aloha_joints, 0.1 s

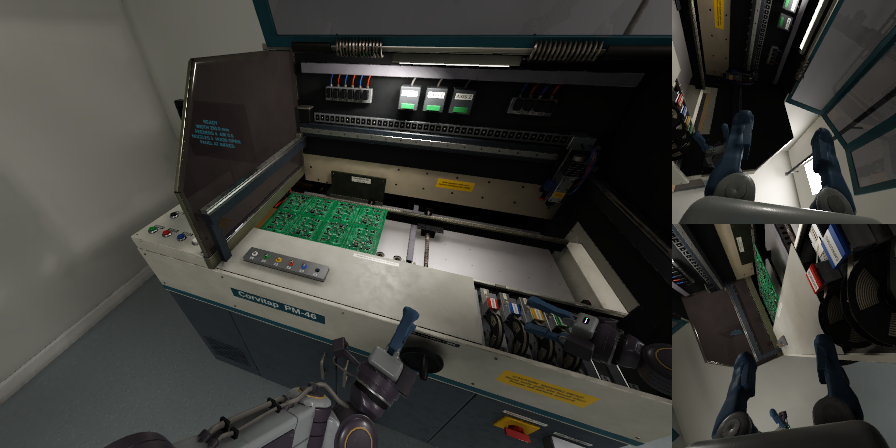R joints 136 70 8 70 -27 -41 17, 502 -459 214, 78 53 -34, -28 -19 -94, 59. L joints 124 -16 32 94 -46 68 32, 457 -146 309, 71 -64 31, -23 20 95, 59. Torso joints 481. Base. Head -5 38. Camera 247 -6 699, 78 -6 -62, -8 -100 0
[2.167, -0.281, 0.551, 1.647, -0.800, 1.189, 0.563, 0.82, 2.380, 1.222, 0.138, 1.224, -0.470, -0.722, 0.299, 0.82, 0.481, 0.000, 0.000, 0.000, -0.081, 0.669]

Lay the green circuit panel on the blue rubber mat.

[2.164, -0.282, 0.557, 1.647, -0.796, 1.193, 0.561, 0.82, 2.386, 1.225, 0.132, 1.224, -0.469, -0.724, 0.298, 0.82, 0.481, 0.004, 0.002, 0.019, -0.082, 0.669]
